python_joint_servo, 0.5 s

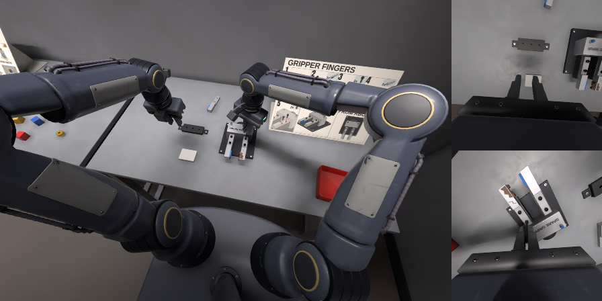R joints -9 50 41 84 -47 77 -90, 461 30 120, 0 -1 -100, 46 89 0, 4. L joints 15 2 12 113 -24 54 8, 403 290 165, 21 0 -98, 1 -100 0, 23. Torso joints 526. Base. Head 13 58. Camera 39 16 644, 51 12 -85, 23 -97 0
right.servo_j([-0.151, 0.877, 0.722, 1.464, -0.824, 1.349, -1.574])
right.gripper.move(0.004)
left.servo_j([0.265, 0.037, 0.209, 1.968, -0.423, 0.937, 0.139])
left.gripper.move(0.023)
torso.move(0.526)
base.move(0.000, 0.000, 0.000)
head.move(0.229, 1.019)

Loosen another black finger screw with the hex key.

right.servo_j([-0.103, 0.903, 0.823, 1.456, -0.881, 1.404, -2.043])
right.gripper.move(0.000)
left.servo_j([0.265, 0.036, 0.209, 1.968, -0.422, 0.938, 0.138])
